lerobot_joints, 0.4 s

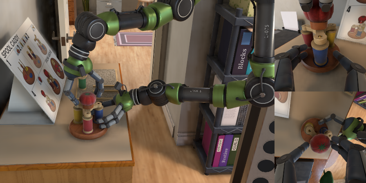R joints -47 53 38 -4 -64 -170, 551 278 1113, -18 -13 -98, -77 -60 22, 59, tips 0 -39 146, 12 37 146, -12 37 146. L joints -13 -18 97 -57 -14 157, 525 254 1019, 71 63 -32, 64 -76 -11, 68, tips 0 43 146, 12 -42 146, -12 -42 147. Torso joints 827. Base. Camera 266 1151 1629, 12 -87 -47, -99 -16 5
{"right_j1.pos": -46.6, "right_j2.pos": 53.4, "right_j3.pos": 38.0, "right_j4.pos": -3.9, "right_j5.pos": -64.4, "right_j6.pos": -170.1, "right_grip.pos": 46, "right_thumb_x.pos": 0.0, "right_thumb_y.pos": -38.5, "right_thumb_z.pos": 145.6, "right_index_x.pos": 11.5, "right_index_y.pos": 37.5, "right_index_z.pos": 146.5, "right_middle_x.pos": -11.5, "right_middle_y.pos": 36.9, "right_middle_z.pos": 146.1, "left_j1.pos": -12.6, "left_j2.pos": -17.9, "left_j3.pos": 96.7, "left_j4.pos": -56.8, "left_j5.pos": -14.0, "left_j6.pos": 157.0, "left_grip.pos": 54, "left_thumb_x.pos": 0.0, "left_thumb_y.pos": 43.2, "left_thumb_z.pos": 145.5, "left_index_x.pos": 11.5, "left_index_y.pos": -41.6, "left_index_z.pos": 146.5, "left_middle_x.pos": -11.5, "left_middle_y.pos": -42.2, "left_middle_z.pos": 146.6, "t1.pos": 827.1, "forward.pos": 0.0, "left.pos": 0.0, "turn_left.pos": 0.0}

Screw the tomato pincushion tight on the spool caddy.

{"right_j1.pos": -46.5, "right_j2.pos": 54.0, "right_j3.pos": 36.7, "right_j4.pos": -4.1, "right_j5.pos": -63.8, "right_j6.pos": -169.7, "right_grip.pos": 35, "right_thumb_x.pos": 0.0, "right_thumb_y.pos": -30.2, "right_thumb_z.pos": 145.6, "right_index_x.pos": 11.5, "right_index_y.pos": 29.4, "right_index_z.pos": 146.5, "right_middle_x.pos": -11.5, "right_middle_y.pos": 28.9, "right_middle_z.pos": 146.2, "left_j1.pos": -12.4, "left_j2.pos": -17.5, "left_j3.pos": 95.3, "left_j4.pos": -55.1, "left_j5.pos": -14.1, "left_j6.pos": 156.0, "left_grip.pos": 56, "left_thumb_x.pos": 0.0, "left_thumb_y.pos": 47.3, "left_thumb_z.pos": 146.3, "left_index_x.pos": 11.5, "left_index_y.pos": -41.4, "left_index_z.pos": 146.3, "left_middle_x.pos": -11.5, "left_middle_y.pos": -36.4, "left_middle_z.pos": 146.6, "t1.pos": 826.1, "forward.pos": 0.0, "left.pos": 0.0, "turn_left.pos": 0.0}
